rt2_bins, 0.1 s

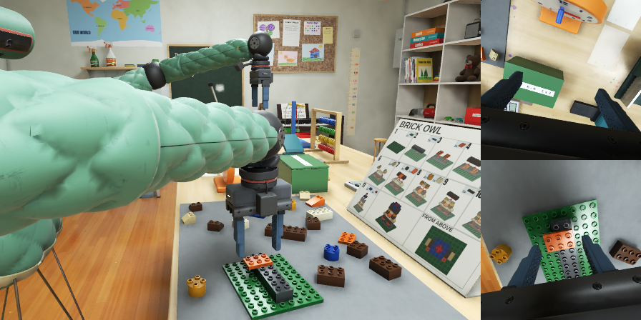R 619 -364 68, 0 0 -100, 100 9 0, 62. L 823 250 295, 0 0 -100, 0 100 0, 110. Camera 446 -894 358, 25 94 -22, 97 -26 -1

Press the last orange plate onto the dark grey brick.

0 141 132 129 127 129 139 112 128 128 128 128 128 128 0
